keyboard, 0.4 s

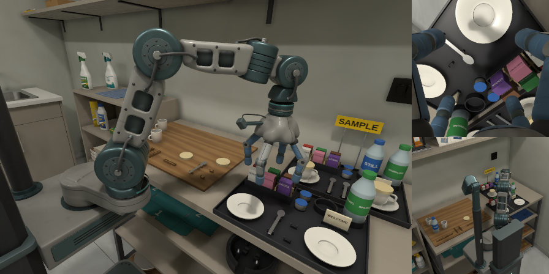R 190 304 509, 1 100 0, 62 0 78, 117, tips 0 -68 157, 68 0 158, 0 68 157, -68 0 158. Base. Camera 1319, 1 39 92, 100 -3 0

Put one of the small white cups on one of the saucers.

> a59 r17 w65 q17 x1
